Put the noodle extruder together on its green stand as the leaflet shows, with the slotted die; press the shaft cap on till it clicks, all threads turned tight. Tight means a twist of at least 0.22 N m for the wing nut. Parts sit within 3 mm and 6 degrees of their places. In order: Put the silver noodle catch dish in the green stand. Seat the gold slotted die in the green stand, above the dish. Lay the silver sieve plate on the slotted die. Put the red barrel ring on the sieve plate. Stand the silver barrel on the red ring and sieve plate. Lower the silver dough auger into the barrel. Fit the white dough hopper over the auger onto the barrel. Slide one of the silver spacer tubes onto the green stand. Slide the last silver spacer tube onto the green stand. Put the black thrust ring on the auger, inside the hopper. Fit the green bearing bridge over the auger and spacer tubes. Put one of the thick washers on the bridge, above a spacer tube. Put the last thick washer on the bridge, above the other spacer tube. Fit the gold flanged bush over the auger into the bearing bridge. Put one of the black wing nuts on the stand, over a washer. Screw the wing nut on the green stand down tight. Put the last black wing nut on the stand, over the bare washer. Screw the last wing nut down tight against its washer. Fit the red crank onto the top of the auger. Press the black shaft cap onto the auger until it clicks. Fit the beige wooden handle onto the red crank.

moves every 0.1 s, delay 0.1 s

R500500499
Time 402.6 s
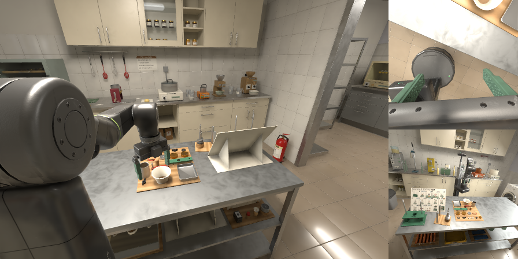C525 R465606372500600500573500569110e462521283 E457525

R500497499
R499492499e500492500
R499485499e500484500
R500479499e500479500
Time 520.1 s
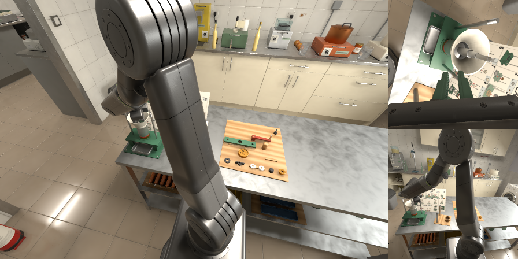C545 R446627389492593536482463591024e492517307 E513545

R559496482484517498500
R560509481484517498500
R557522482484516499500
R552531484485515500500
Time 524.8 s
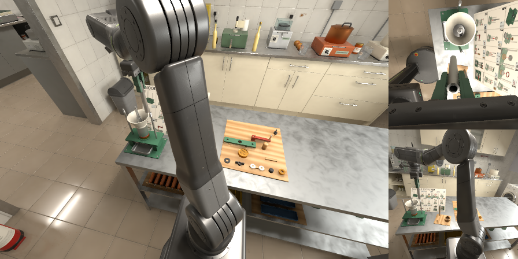C545 R444587396500600500521500598019e488521317 E513545

R445491525500501500500
R448496524
R457501519
R469506514
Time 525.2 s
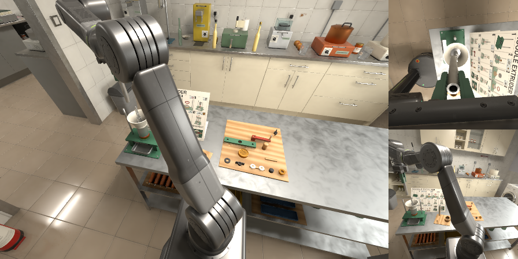C545 R421584406501600500522500597019e471535331 E513545

R483512508
R493515503
R498510500
R500503499
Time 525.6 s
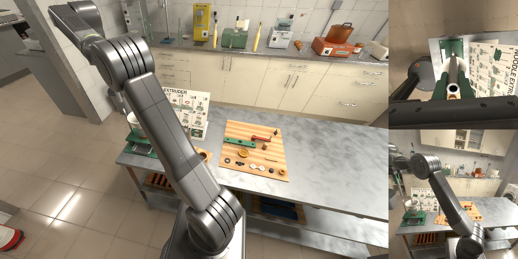C545 R414590410500600500522500597019e467539334 E513545

hold
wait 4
R502498498
hold
hold
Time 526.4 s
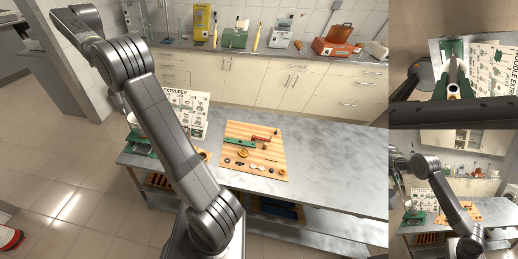C545 R414590410500600500522500597019e467539334 E513545

hold
R500508498
R500517498
R500518499
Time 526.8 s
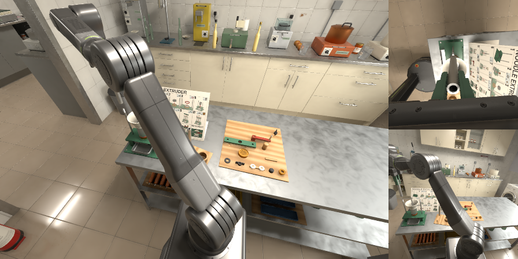C545 R413593409500600500522500597019e467539333 E513545

R500515499
R501512499500500500500
R501508498
R501503498
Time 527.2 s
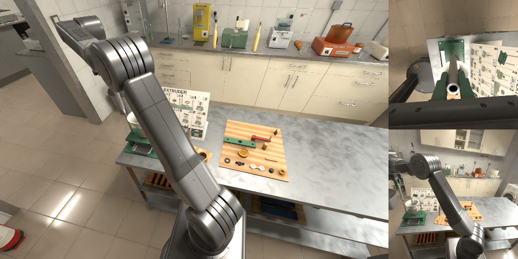C545 R413599410500600500522500597019e467539334 E513545

hold
R501499499
hold
R501501499
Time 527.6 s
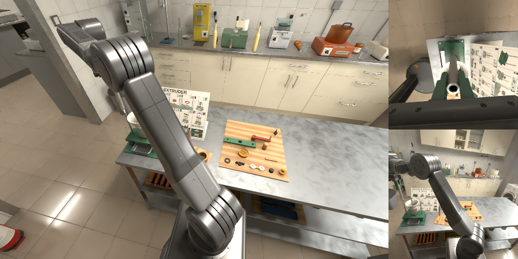C545 R413600410500600500522500597019e467539334 E513545

R501509499
R501519499
R501529499
R501535499
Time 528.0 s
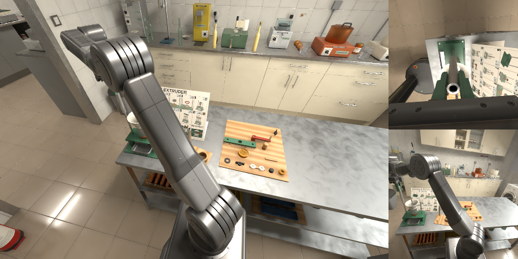C545 R413608410500600500522500597019e466539334 E513545

R501537498
R501537498
R501537499
R501537499
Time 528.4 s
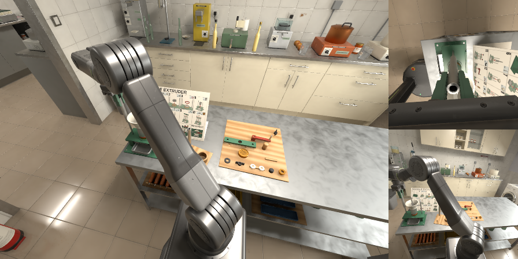C545 R413625410501600500522500597018e464542336 E513545

R501537499
R501536498
R501531498
R501524499
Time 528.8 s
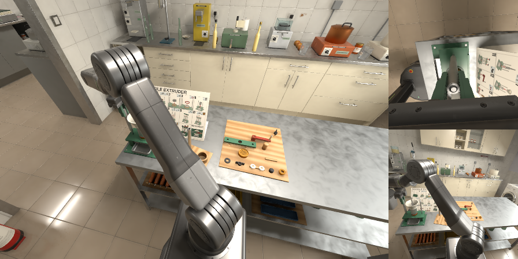C545 R413641409500600500522500597018e461546339 E513545

R501517499
R501510498
R501504498
hold
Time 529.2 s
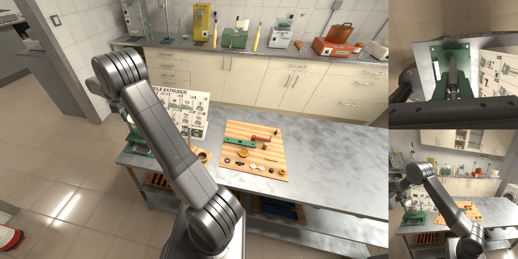C545 R413646409500600500522500597018e460548340 E513545

hold
R500501499500500500510
hold
hold
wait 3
